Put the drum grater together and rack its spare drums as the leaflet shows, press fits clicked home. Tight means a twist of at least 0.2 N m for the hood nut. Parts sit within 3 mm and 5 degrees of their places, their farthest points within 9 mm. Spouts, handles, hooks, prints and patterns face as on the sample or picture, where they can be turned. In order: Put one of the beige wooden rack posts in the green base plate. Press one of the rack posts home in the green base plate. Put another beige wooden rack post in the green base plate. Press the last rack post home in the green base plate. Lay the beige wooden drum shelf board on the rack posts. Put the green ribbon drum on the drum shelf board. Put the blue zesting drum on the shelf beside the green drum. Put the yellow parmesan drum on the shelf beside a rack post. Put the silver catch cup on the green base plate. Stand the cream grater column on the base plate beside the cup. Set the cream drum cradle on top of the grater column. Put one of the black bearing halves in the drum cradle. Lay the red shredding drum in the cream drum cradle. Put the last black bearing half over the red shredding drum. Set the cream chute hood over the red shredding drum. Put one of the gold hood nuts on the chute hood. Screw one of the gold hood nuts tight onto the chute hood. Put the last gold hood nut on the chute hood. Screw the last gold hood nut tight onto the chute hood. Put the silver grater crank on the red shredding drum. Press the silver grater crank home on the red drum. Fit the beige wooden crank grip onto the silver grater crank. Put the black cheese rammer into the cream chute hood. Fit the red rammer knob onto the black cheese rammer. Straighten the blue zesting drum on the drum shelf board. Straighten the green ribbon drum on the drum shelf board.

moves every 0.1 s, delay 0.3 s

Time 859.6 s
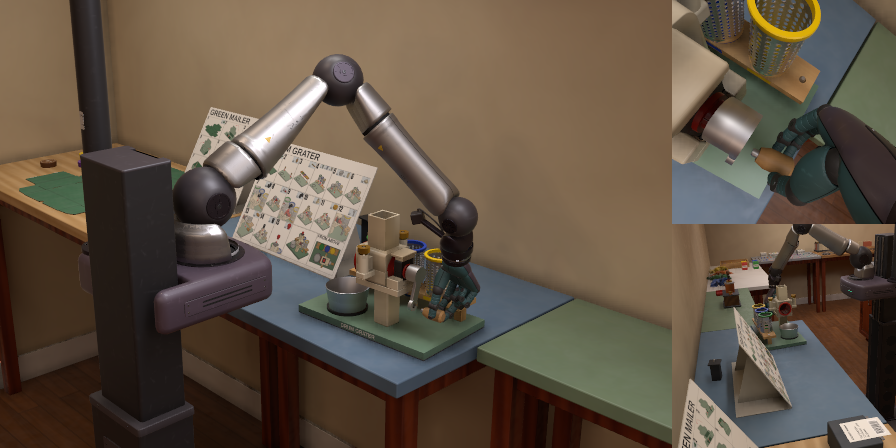C519 R553704680457588478557545568021t515527624i524563625m506564625r490542556l478542551e500586688

R493496501489502508500
R491497504
R491498506
R493499504
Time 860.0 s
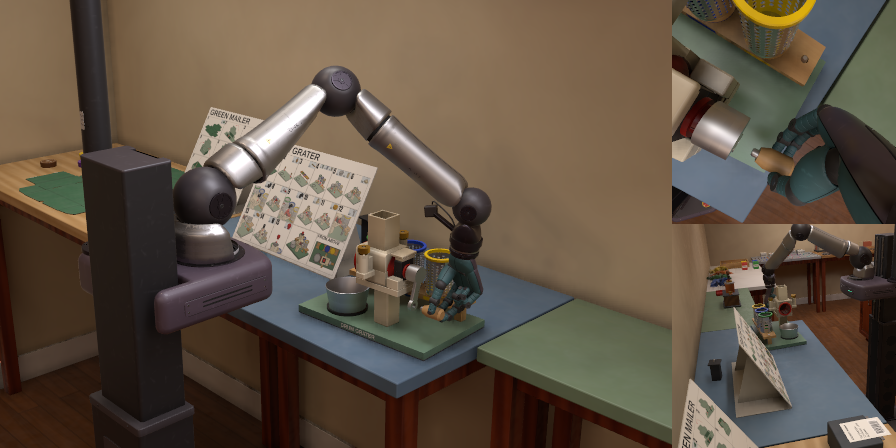C519 R551701678445576465553564556021t515527624i524563625m506564625r490542556l478542551e499592695

hold
hold
hold
R500501500496501503500
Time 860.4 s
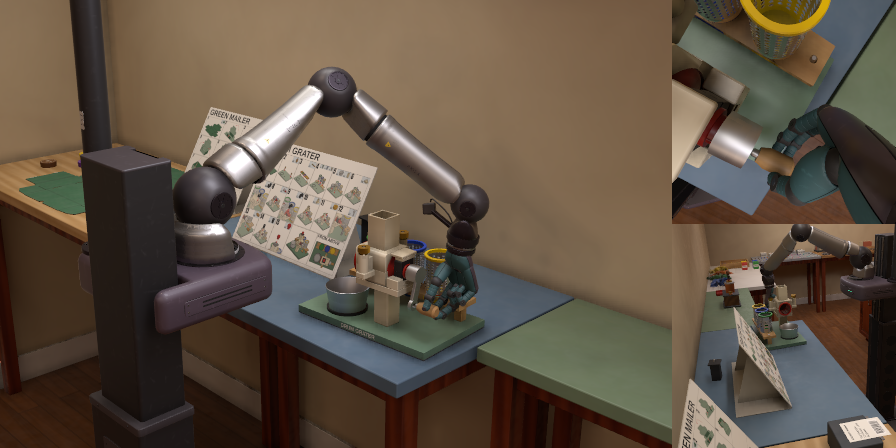C519 R549701679444574464552566555021t515527624i524563625m506564625r490542556l478542551e497592696

R500502501493501506500
R500503502489502509500
R500503503487503510500e505531513
R500503502487503510500
R500503502488502509500
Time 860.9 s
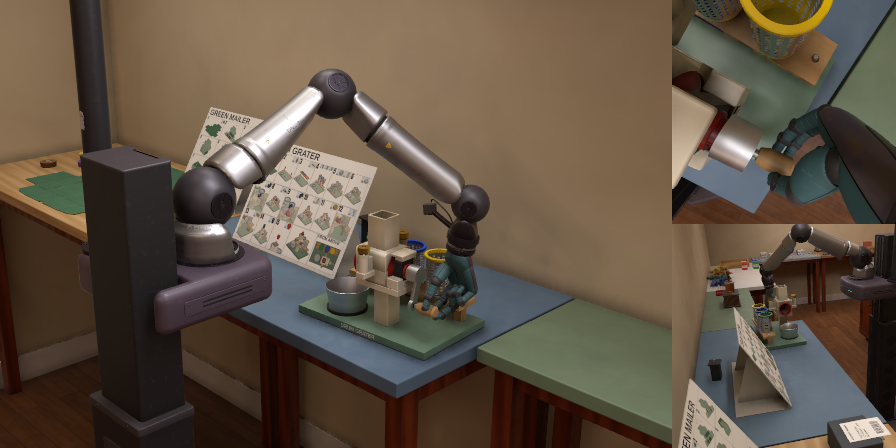C519 R549701679440570461550570551021t515527624i524563625m506564625r490542556l478542551e498596698

hold
R499501500496501503500
hold
hold
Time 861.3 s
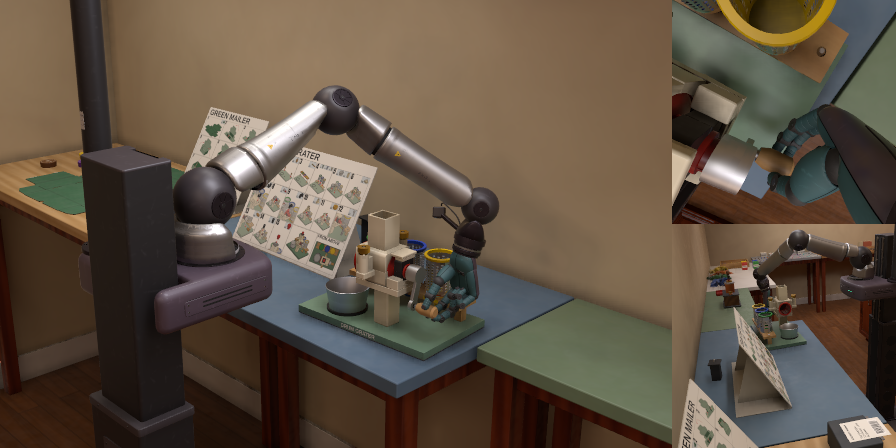C519 R549702680432557454542582539021t515527624i524563625m506564625r490542556l478542551e500604701

hold
R500499499
hold
R499499500
R498499500
R497499501
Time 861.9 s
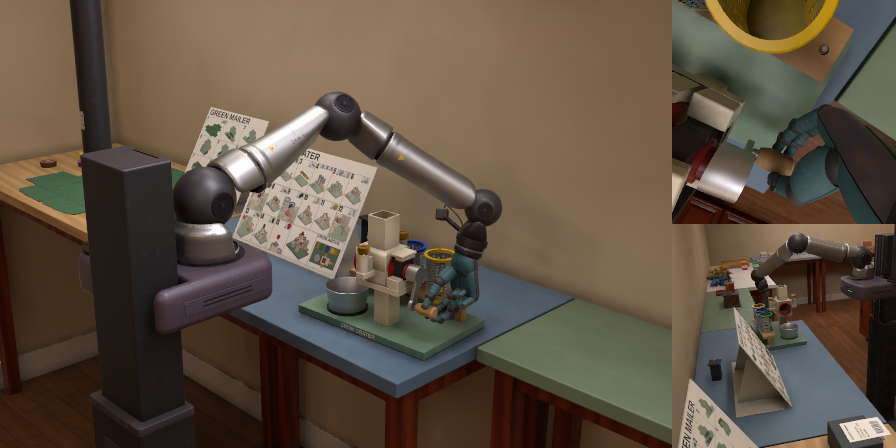C519 R549702680431555453541583537021t515527624i524563625m506564625r490542556l478542551e500605701

R497499502
R497499502
R496500502
R496500502
R496500502
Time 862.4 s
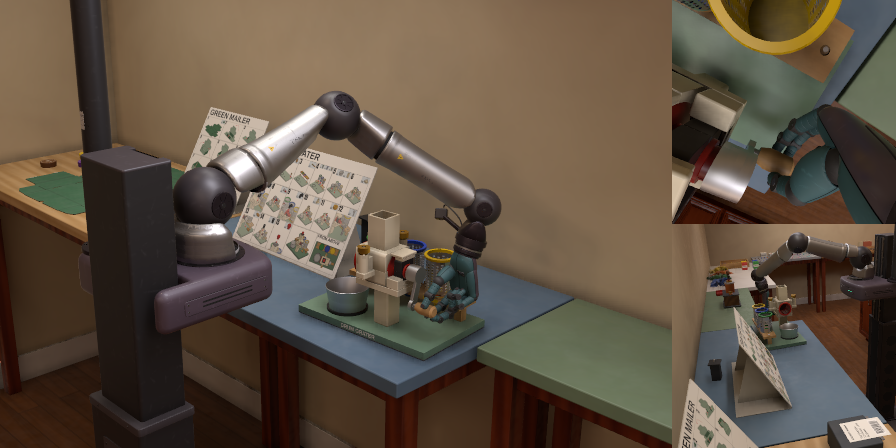C519 R548702681431555453541583537021t515527624i524563625m506564625r490542556l478542551e499605702

R497499502
hold
R498499500
hold
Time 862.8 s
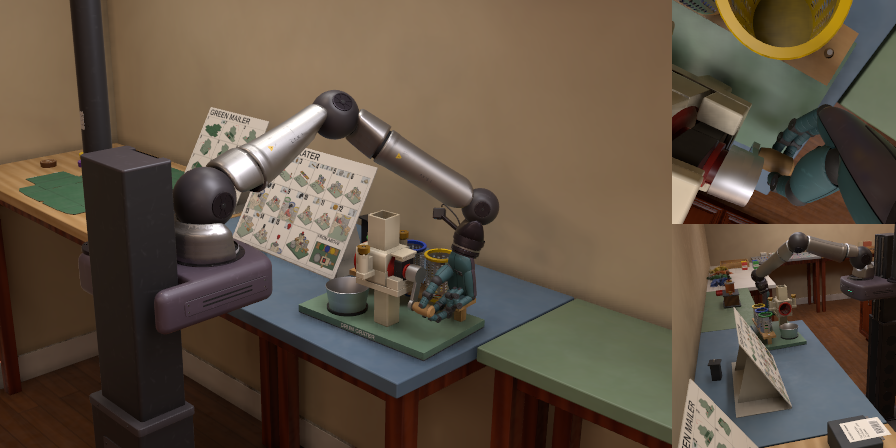C519 R547702682431555453541583537021t515527624i524563625m506564625r490542556l478542551e499604702

hold
hold
R500499500502500499500
R501499501504500497500
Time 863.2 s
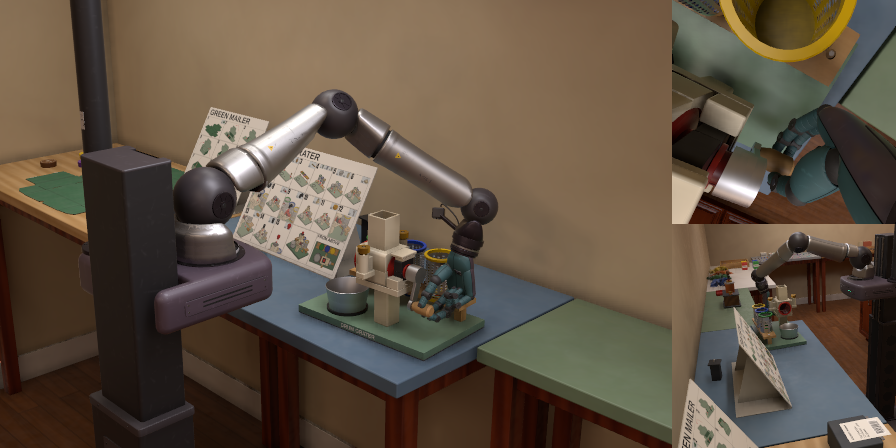C519 R547702682431555453541583537021t515528624i524563626m506564625r490542556l478542551e498604702

R502499502507500494500
R503499504508500492500
R503499504509500491500
R503498504510500491500t503517495r500501500l500500499
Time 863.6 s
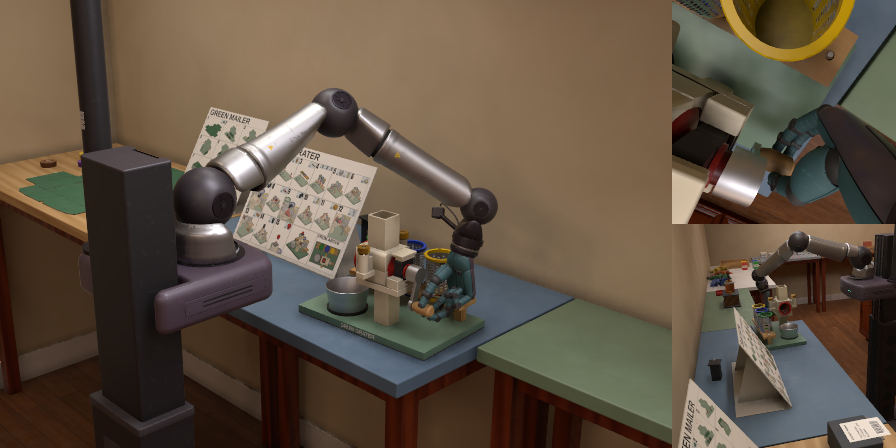C519 R547702682433559455544581540021t515528624i524563626m506564625r490542556l478542551e498602702

R503498504510500491500
R503498503510500491500
R502498503509500492500e496487496
R502498502506500494500
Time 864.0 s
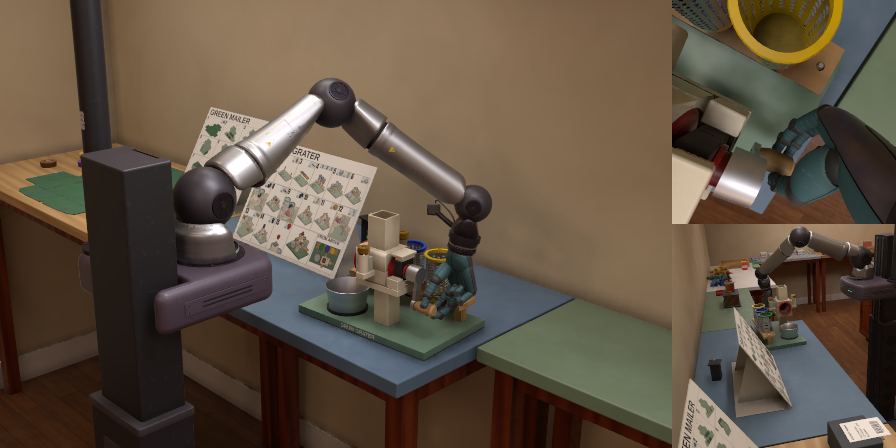C519 R549702684439570462551571548021t515528624i524563626m506564625r490543556l478542551e497596700

hold
hold
hold
hold
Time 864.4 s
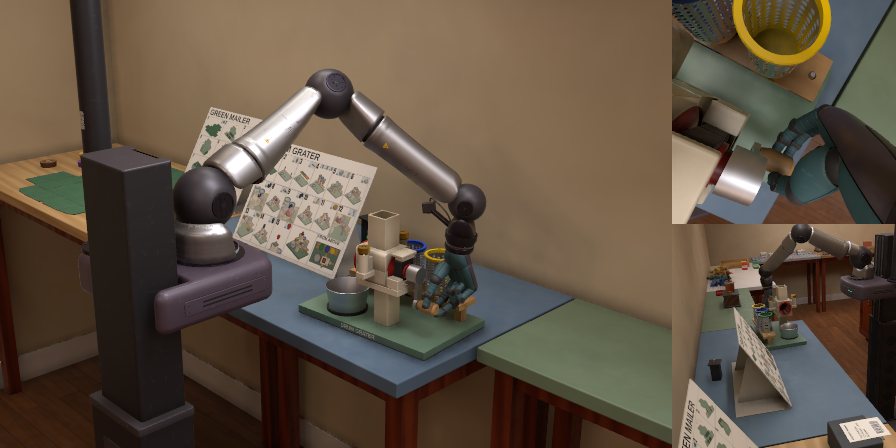C519 R550702685444577468556563553021t515528624i524563626m506564625r490543556l478541551e496593699

Rt502509498i499495499m499496499
Rt500501500i500499500m500499500
Rt500498500i500502500m500502500
Rt500496500i500504500m500504500
R499499499t500492500i500511500m500509500r500499502l500499501
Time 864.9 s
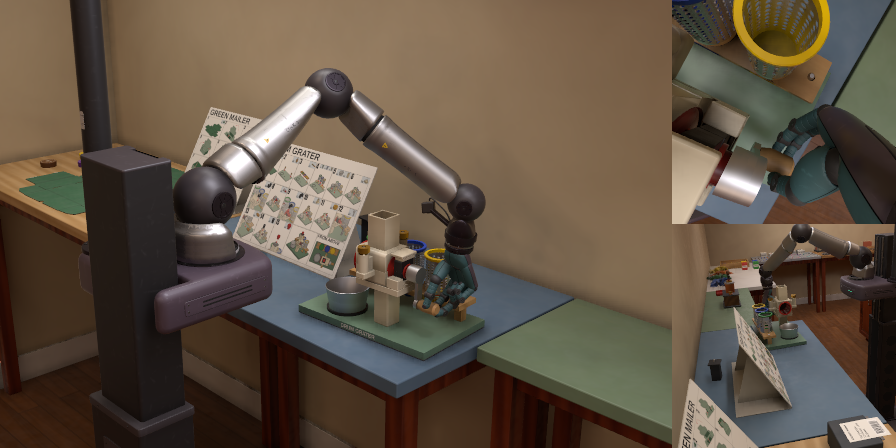C519 R550702685445577468556563553022t515527624i524563626m506564625r490543556l478541551e496593699

Rt500494500i500509500l500499503
Rt500497500m500505500r500498506l501498506
Ri500501500m500501500r500499504
Rl501500502
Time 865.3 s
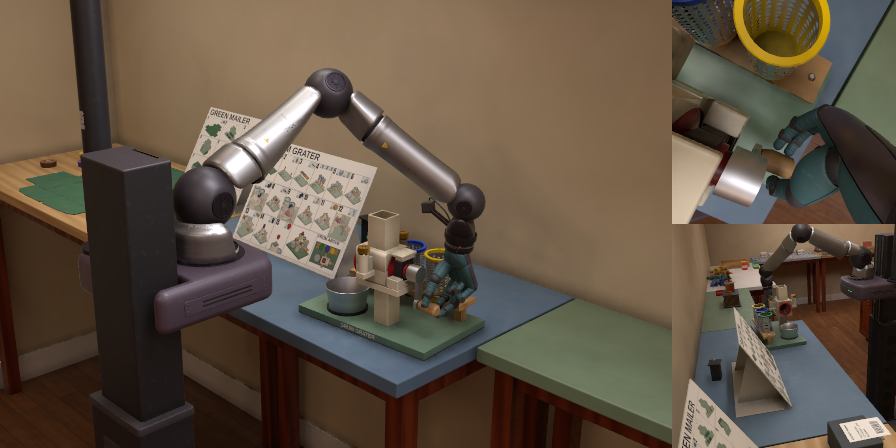C519 R550702685445577468556563553037t514520624i524573626m506572625r490542558l478541552e496593699

Rr500500502l501500502
hold
Rr500500502l500500502
Rr500500502l500500502
Rr500500502
hold
